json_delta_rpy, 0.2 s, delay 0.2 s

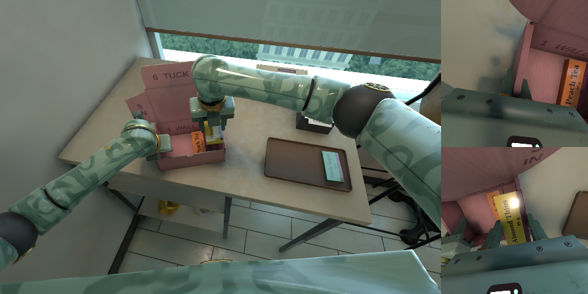R 507 -9 124, 17 0 -99, 7 -100 1, 51. L 503 176 28, 46 4 -89, 10 -99 1, 9. Base. Camera 114 -5 581, 57 -4 -82, -7 -100 0

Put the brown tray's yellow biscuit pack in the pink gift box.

{"right": {"position": {"x": 2.7, "y": 8.3, "z": -30.5}, "rotation": {"roll": 0.2, "pitch": 0.0, "yaw": 0.4}, "grip": 0.45}, "left": {"grip": 0.05}}
